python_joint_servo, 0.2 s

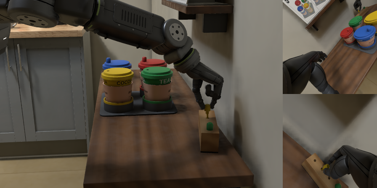R joints 100 38 -121 67 -99 36 -139, 699 -284 86, 5 0 -100, 100 -1 5, 4, tips 13 26 104, 13 48 106, 5 37 53, -8 34 48, -18 34 43. L joints 121 88 -109 132 80 -66 32, 430 299 201, 0 0 -100, -97 26 0, 81, tips 13 23 96, 18 -102 96, 3 -102 97, -11 -102 95, -23 -97 78. Torso joints 662. Base. Camera 472 -1075 370, 7 95 -30, 100 -8 -1
right.servo_j([1.739, 0.669, -2.119, 1.171, -1.731, 0.623, -2.420])
right.gripper.move(0.004)
right.move_thumb(0.013, 0.026, 0.104)
right.move_index(0.013, 0.048, 0.106)
right.move_middle(0.005, 0.037, 0.053)
right.move_ring(-0.008, 0.034, 0.048)
right.move_little(-0.018, 0.034, 0.043)
left.servo_j([2.106, 1.532, -1.902, 2.296, 1.389, -1.144, 0.558])
left.gripper.move(0.081)
left.move_thumb(0.013, 0.023, 0.096)
left.move_index(0.018, -0.102, 0.096)
left.move_middle(0.003, -0.102, 0.097)
left.move_ring(-0.011, -0.102, 0.095)
left.move_little(-0.023, -0.097, 0.078)
torso.move(0.662)
base.move(0.000, 0.000, 0.000)

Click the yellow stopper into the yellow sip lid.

right.servo_j([1.811, 0.707, -2.097, 1.240, -1.696, 0.684, -2.474])
right.gripper.move(0.000)
right.move_thumb(0.014, 0.038, 0.101)
right.move_index(0.016, 0.035, 0.101)
right.move_middle(0.005, 0.038, 0.052)
right.move_ring(-0.008, 0.035, 0.048)
right.move_little(-0.018, 0.035, 0.042)
left.move_thumb(0.012, 0.024, 0.095)
left.move_middle(0.003, -0.103, 0.097)
left.move_ring(-0.011, -0.102, 0.094)
left.move_little(-0.024, -0.099, 0.077)
